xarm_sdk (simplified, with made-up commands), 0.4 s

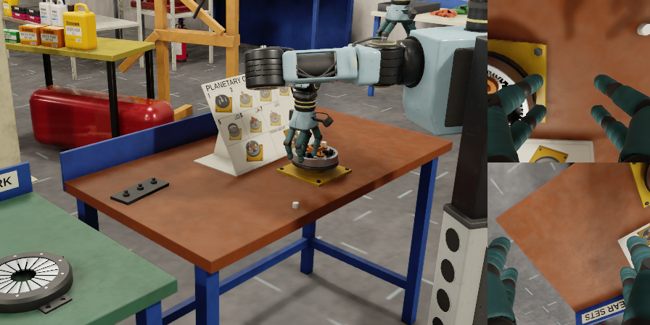R 564 -79 364, 0 0 -100, 0 100 0, 112, tips 19 -66 131, 19 66 131, -19 66 131, -19 -66 131. L 342 316 110, 1 0 -100, -57 82 0, 49, tips 19 32 131, 19 -33 131, -19 -33 131, -19 33 131. Base. Camera -1178 924 723, 89 -25 -37, -27 -96 1
right.set_servo_cartesian([564.0, -78.7, 363.6, -179.9, -0.2, 180.0])
right.set_gripper_position(850)
right.move_thumb(18.6, -65.9, 131.2)
right.move_index(18.6, 65.7, 131.2)
right.move_middle(-18.6, 65.7, 131.2)
right.move_ring(-18.6, -65.7, 131.2)
left.set_servo_cartesian([342.3, 316.2, 109.8, -179.7, 0.2, -145.3])
left.set_gripper_position(375)
left.move_thumb(18.6, 32.4, 130.6)
left.move_index(18.6, -33.1, 130.9)
left.move_middle(-18.6, -32.5, 130.8)
left.move_ring(-18.6, 32.7, 130.6)
base.move(0.0, 0.0, 0.0)

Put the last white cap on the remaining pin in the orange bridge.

right.set_servo_cartesian([564.1, -78.8, 363.4, -180.0, -0.1, 180.0])
left.set_servo_cartesian([261.3, 372.2, 78.4, -179.9, -0.1, -116.4])
left.set_gripper_position(377)
left.move_thumb(18.6, 32.6, 130.6)
left.move_index(18.6, -33.8, 131.4)
left.move_middle(-18.6, -32.8, 130.8)
left.move_ring(-18.6, 33.0, 130.7)
